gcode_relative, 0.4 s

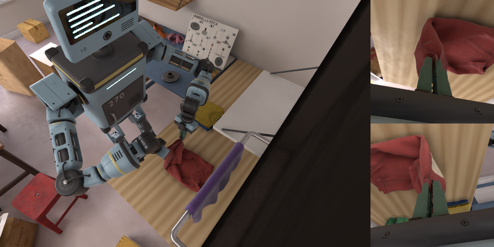R 405 -70 962, -6 33 -94, -100 -4 5, 5. L 411 65 935, -4 -34 -94, 100 2 -5, 4. Base. Camera 813 -345 1854, -39 43 -81, 77 63 -4

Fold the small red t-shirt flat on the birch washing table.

T1 G91 G1 X24.7 Y0.3 Z0.8 A0.0 B0.0 C0.0 S6.7
T2 G91 G1 X21.4 Y1.6 Z0.4 A0.0 B0.0 C0.0 S0.0
